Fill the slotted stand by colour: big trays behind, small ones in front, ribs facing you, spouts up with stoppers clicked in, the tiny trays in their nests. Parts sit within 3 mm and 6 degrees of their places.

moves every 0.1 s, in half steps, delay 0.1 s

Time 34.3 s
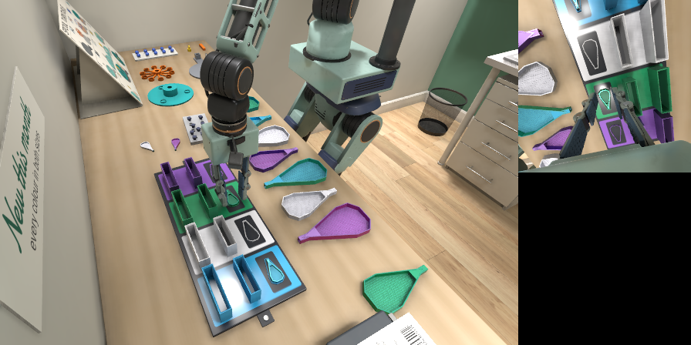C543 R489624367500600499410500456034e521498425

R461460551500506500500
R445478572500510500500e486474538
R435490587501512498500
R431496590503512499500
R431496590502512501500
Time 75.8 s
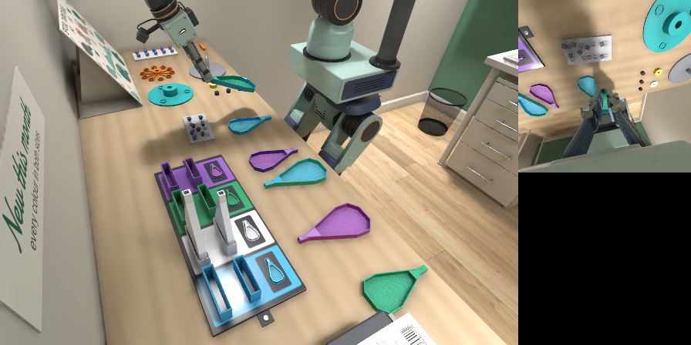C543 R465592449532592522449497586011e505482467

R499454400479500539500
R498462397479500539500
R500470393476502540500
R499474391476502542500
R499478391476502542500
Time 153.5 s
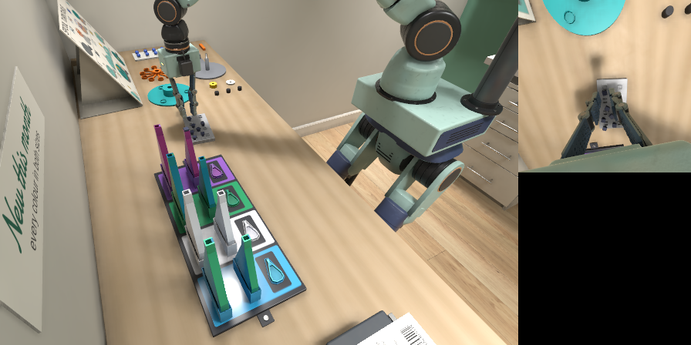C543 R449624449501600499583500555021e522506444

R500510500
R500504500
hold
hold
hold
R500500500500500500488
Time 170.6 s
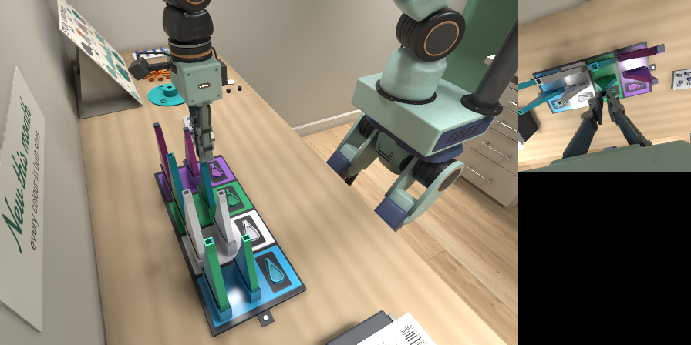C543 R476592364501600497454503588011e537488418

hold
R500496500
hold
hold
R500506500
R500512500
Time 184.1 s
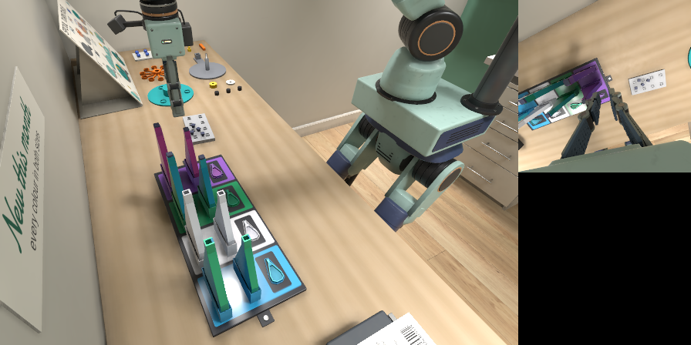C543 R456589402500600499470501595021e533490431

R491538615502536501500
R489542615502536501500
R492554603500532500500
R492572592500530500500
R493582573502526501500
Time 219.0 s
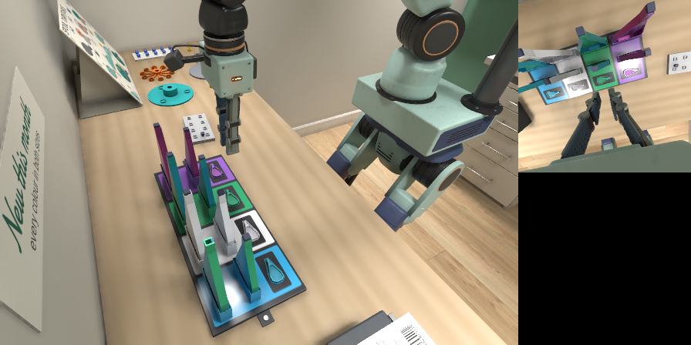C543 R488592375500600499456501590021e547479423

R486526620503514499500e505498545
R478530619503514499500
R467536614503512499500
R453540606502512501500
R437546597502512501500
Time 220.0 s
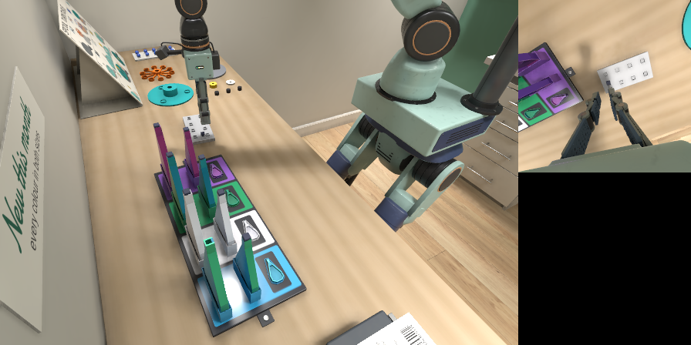C543 R464614429501600499474501597021e533492444

R496522498
hold
hold
hold
R500514500
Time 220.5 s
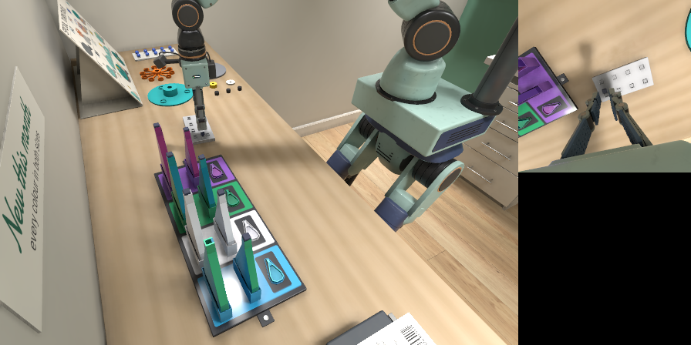C543 R462619430500600500474500597021e530496444

R500526500499500502500
R500530500
R500522500e491512507
R500516500
R500512500
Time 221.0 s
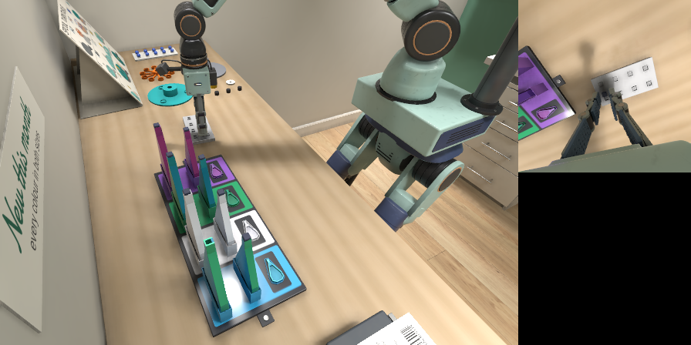C543 R462625430499600499474500597021e528498445

hold
hold
hold
R500500500500500500488
hold
hold
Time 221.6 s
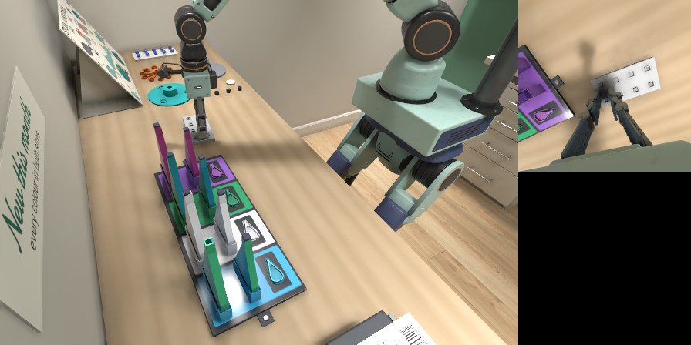C543 R462626430499600499474500597021e527499445

hold
hold
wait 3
R500478500
R502456496
R505438478
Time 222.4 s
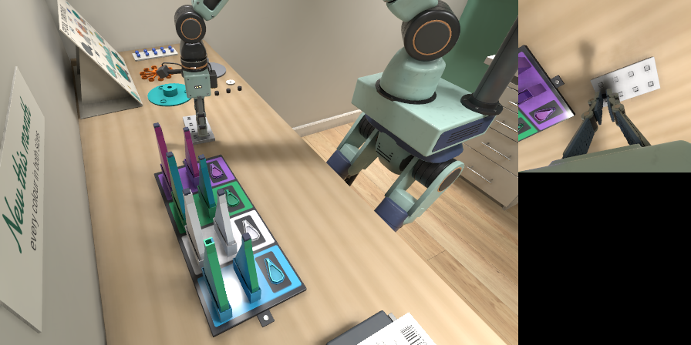C543 R462625430499600499474500597011e528498445

R507428457
R512424431
R517426412
R523432403
R527436399500500500500
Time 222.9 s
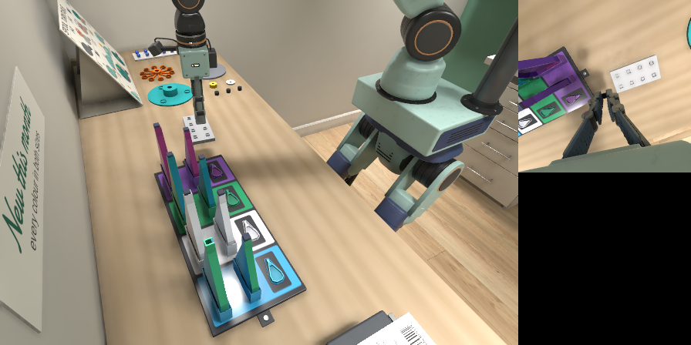C543 R465605416499600499474500597011e536488438

R533440397e529474462
R539446397e527478466
R543452399e526482463
R544454399500498500500e524484463
R548456396500494500500
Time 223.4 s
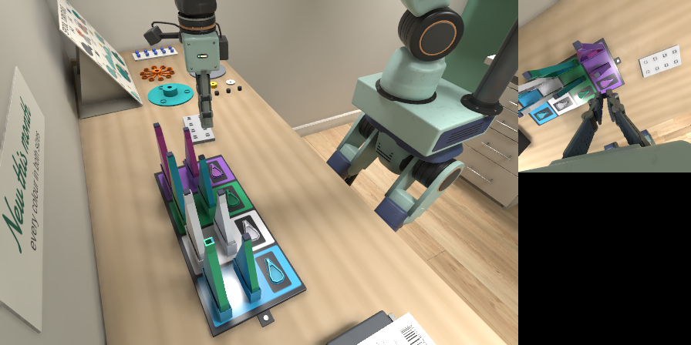C543 R475590388499600500474500597011e545481427

R549460395500490500500
R544464395499490497500
R541466391499488497500
R533468386500488500500
R523472384500488500500
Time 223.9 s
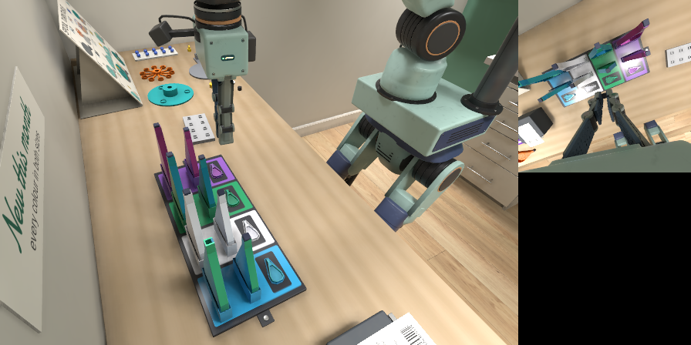C543 R488579359499600500466500594011e549479416

R510478383501488498500
R495484383500488500500
R481490379498490499500
R473496384498492499500
R472506401
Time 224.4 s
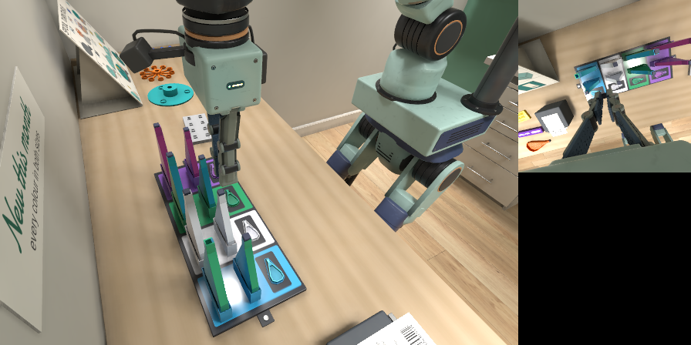C543 R490572327500600501456499590011e541491396

R479512426499498502500
R488518462
R494522489
R497514501
R499504502
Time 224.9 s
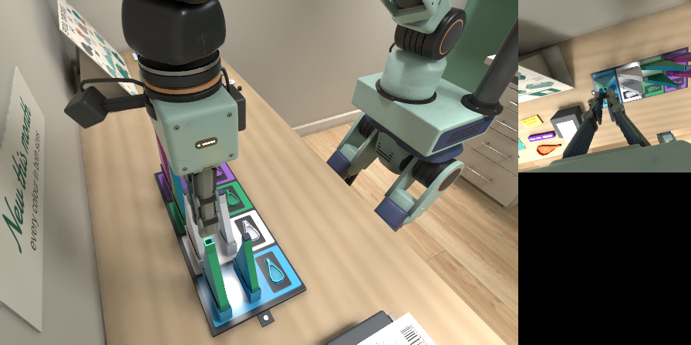C543 R485576310500600501454499589011e537507381

hold
hold
R501514503
R501526503498500499500e492498514
R501526503e490500513
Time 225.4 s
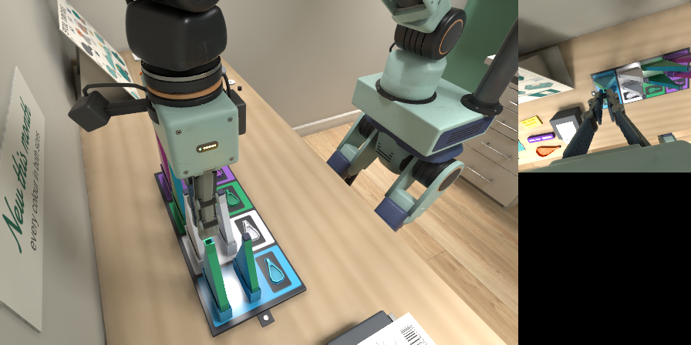C543 R485578311500600500454500589011e537506382

R499520502
R500516500
R500512500
R498508499
R498506499
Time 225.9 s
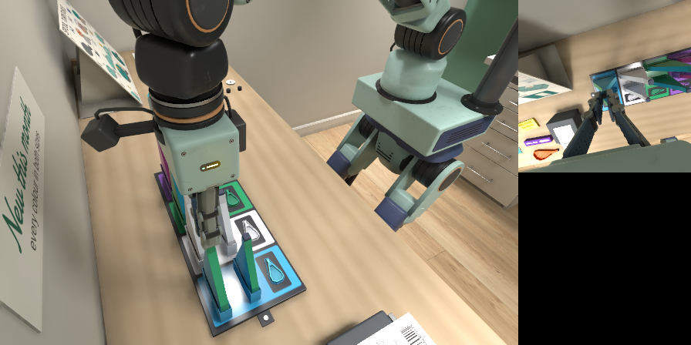C543 R486583311500600500454500589011e535507383

R498506499
R498504499
R500506500
R500506500
hold
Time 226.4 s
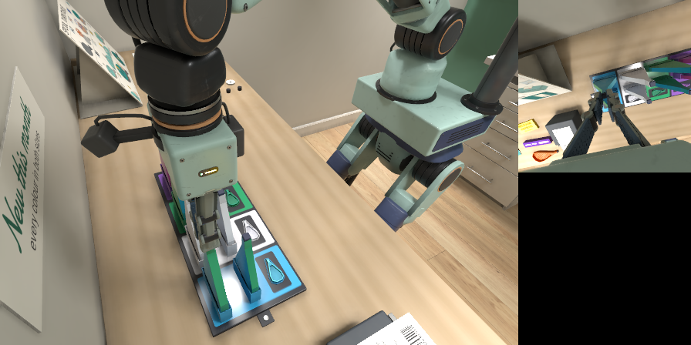C543 R485585311500600500454500589011e535508383

R500500500
hold
hold
R500504500500500500495
R500506500
R500510500
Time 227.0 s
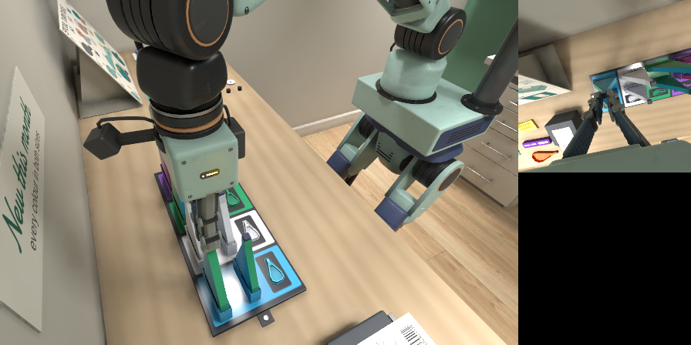C543 R485586311500600500454500589011e535508383

R500514500
hold
hold
R500508500
R500500500
R500492500
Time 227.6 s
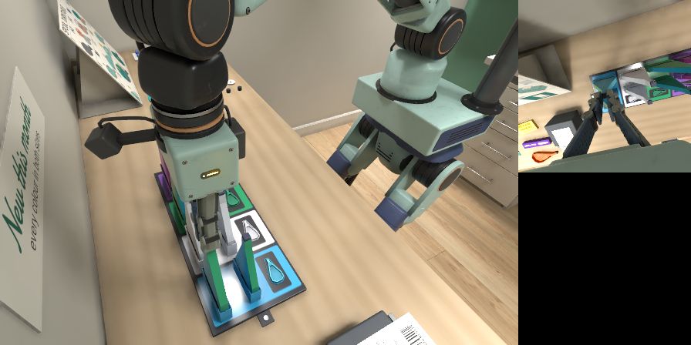C543 R485586311500600499454501589011e535507383

R500484500
hold
hold
hold
R502500501
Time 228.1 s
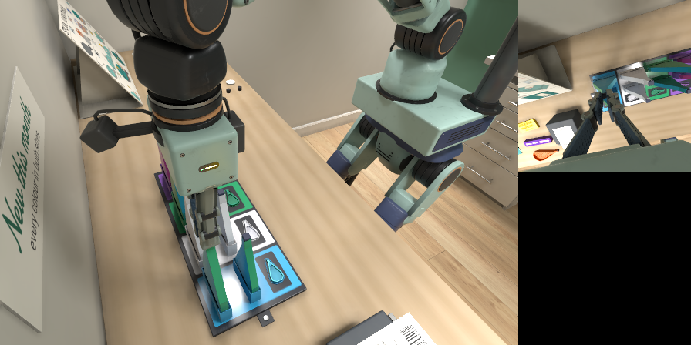C543 R485584311500600500454500589011e535507383

hold
R500498500
hold
hold
hold
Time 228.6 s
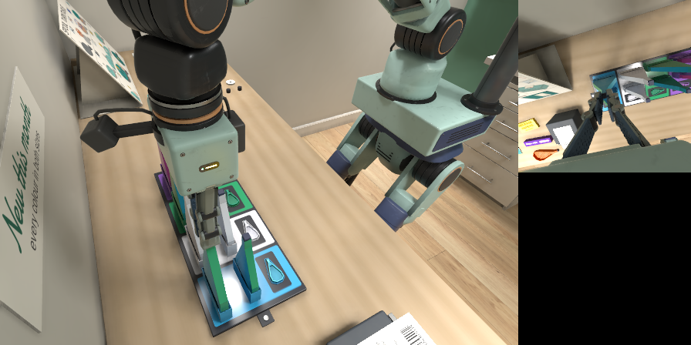C543 R485583311500600500454500589011e536507383

hold
R500506500
R500512500
R500512500
R500508500
hold
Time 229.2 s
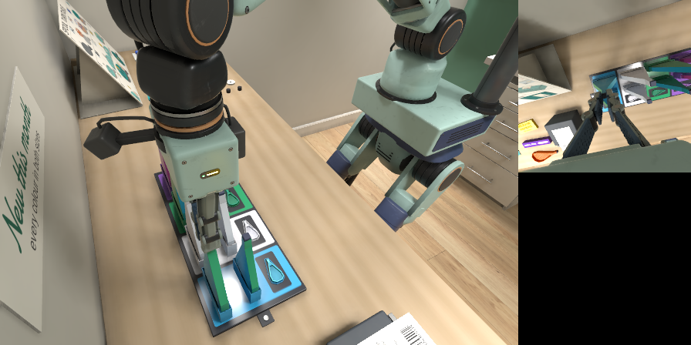C543 R485585311500600500454500589011e535507383

hold
hold
R500502500500500500510
hold
R498500499
hold
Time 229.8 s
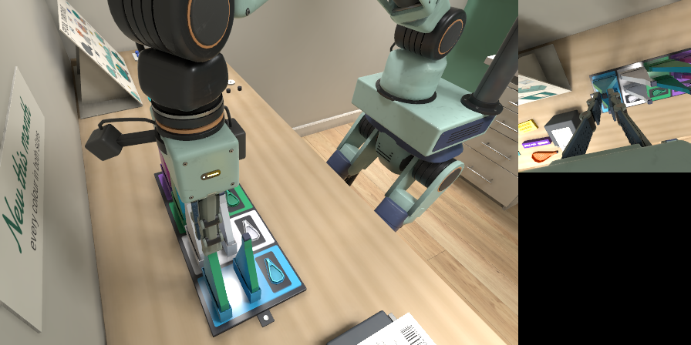C543 R485586311500600500454500589020e535507383

hold
hold
R500488500
R500468500
R499450517
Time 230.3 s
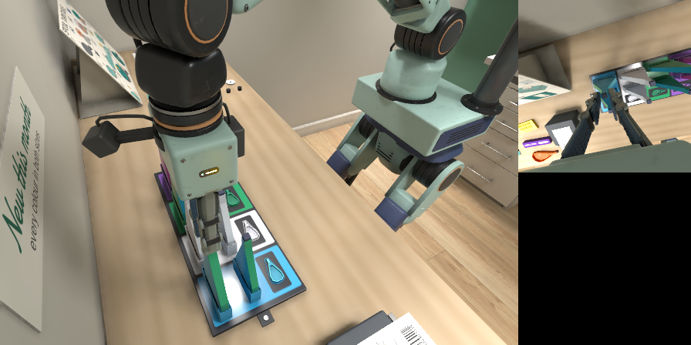C543 R485584311500600500454500589021e535507383

R496444546
R489442578
R484446600
R485452602
R488460590
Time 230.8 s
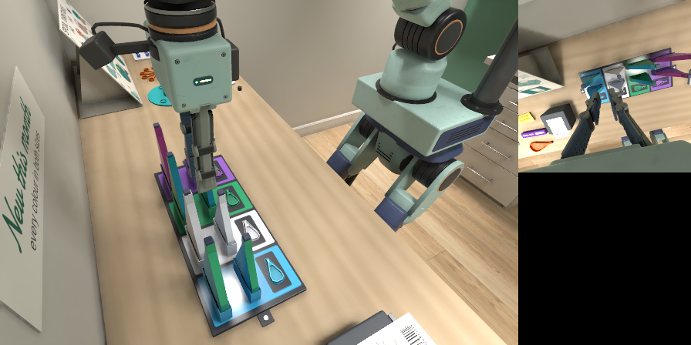C543 R482569329499600499454501589021e538495395

R493472564
R495484539e503488529
R497492523
hold
hold
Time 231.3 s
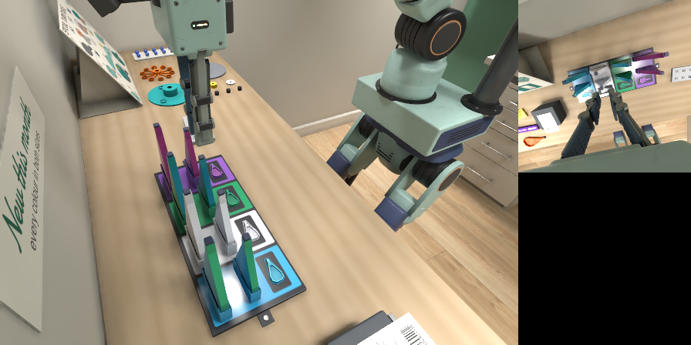C543 R481563342500600499454501589021e541487407

hold
hold
hold
hold
hold
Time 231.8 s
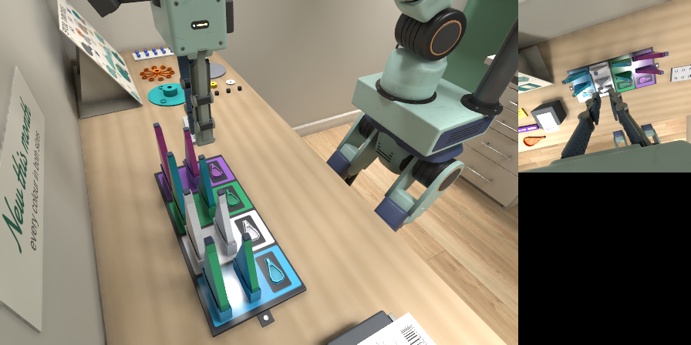C543 R481563342500600500454500589021e541488406

hold
hold
hold
hold
hold
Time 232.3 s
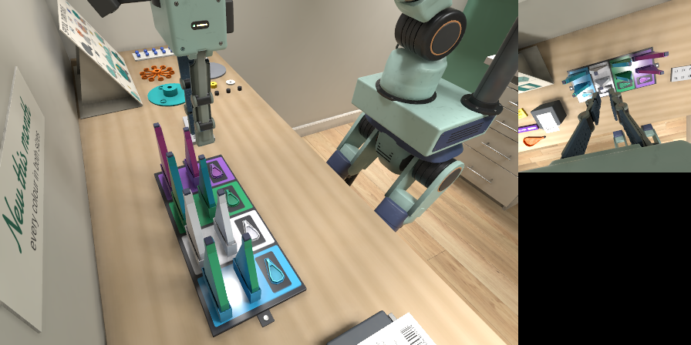C543 R481563342500600500454500589021e541488406

done
